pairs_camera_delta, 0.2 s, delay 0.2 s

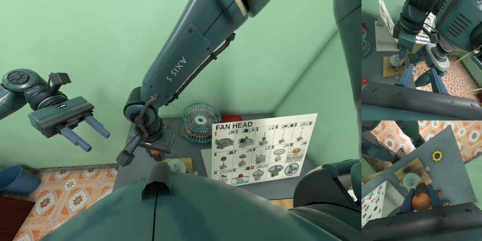R -76 112 396, 0 67 74, -97 -18 17, 32. L -218 49 311, 75 65 5, -38 50 -78, 42. Base. Head -8 48. Camera 1371, 0 -67 -74

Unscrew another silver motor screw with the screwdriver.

R: position x=+0 y=+3 z=+4 rotation rx=+0.2 ry=-35.3 rz=-38.9 grip=-32 | L: position x=+0 y=+0 z=+1 rotation rx=-0.1 ry=+0.0 rz=+0.0 | base forward=+0 left=+0 turn_left=+0.0
